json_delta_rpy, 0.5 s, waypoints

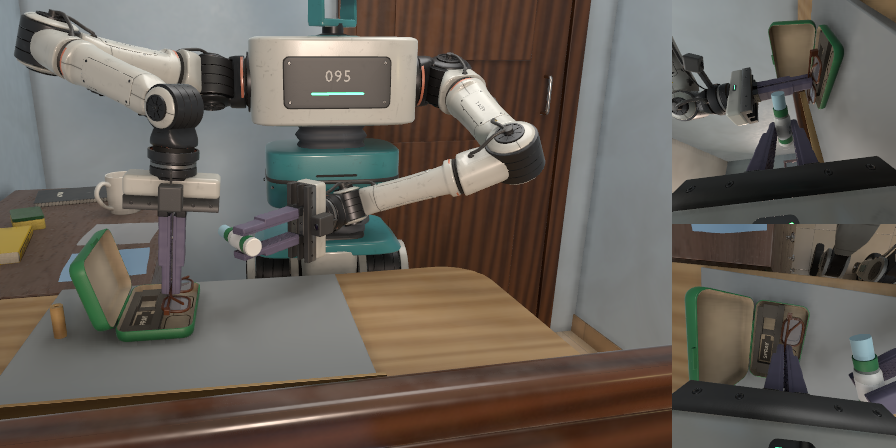R 436 -286 63, 1 -9 -100, -4 99 -9, 3. L 431 -177 123, 70 -71 0, 0 0 -100, 26. Base. Camera 1250 -148 401, -95 13 -29, 13 99 0

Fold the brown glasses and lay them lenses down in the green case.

{"right": {"position": {"x": -1.3, "y": -0.5, "z": -21.2}, "rotation": {"roll": 0.6, "pitch": 0.4, "yaw": -0.5}, "grip": 0.00}, "left": {"position": {"x": -0.2, "y": 0.0, "z": 0.4}, "grip": 0.17}}
